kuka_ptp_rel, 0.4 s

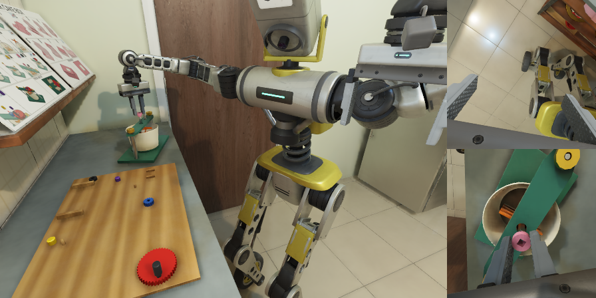R joints 77 105 -65 98 -85 102 -95, 271 -562 179, 0 0 -100, 100 -2 0, 23. L joints 28 120 18 134 -36 100 -133, 195 281 309, 0 0 -100, 0 -100 0, 110. Torso joints 390. Base. Camera 613 359 441, -59 -67 -44, -74 67 -3

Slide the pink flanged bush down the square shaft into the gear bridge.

R: PTP_REL {A1 -0.43, A2 0.35, A3 -0.99, A4 0.39, A5 0.04, A6 -1.43, A7 -0.01}
R: GRIP(0.2)
